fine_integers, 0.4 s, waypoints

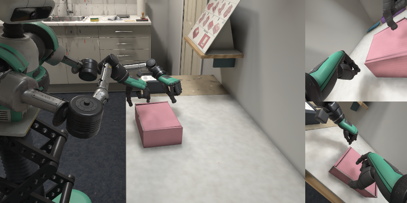R 492 40 923, 10 1 -100, 98 18 10, 40, tips 15 9 124, 15 85 125, 6 43 74, -10 41 66, -21 39 59. L 663 139 873, 25 -39 -88, -49 74 -47, 0, tips 8 -47 122, 19 -44 123, 6 -43 74, -10 -40 66, -21 -39 59. Base. Camera 431 -976 1415, 10 89 -43, 99 -11 1
49217,4001,92280,19714,23582,1071,3999,1467,933,12443,1532,8530,12525,645,4333,7407,-983,4070,6587,-2124,3935,5942,66300,13922,87256,-8484,28005,-6954,0,809,-4659,12186,1881,-4446,12344,575,-4334,7377,-985,-4031,6594,-2133,-3916,5934,0,0,0

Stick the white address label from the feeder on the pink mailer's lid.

52740,-3750,93813,14871,27030,1221,3431,1555,1435,12443,1532,7844,12526,648,4340,7355,-985,4073,6603,-2098,3936,5943,60623,19921,91932,-13059,25788,-5731,1311,1309,-2759,12386,1706,-6545,12571,574,-4324,7352,-990,-4031,6604,-2150,-3948,5896,-14,-2,-2
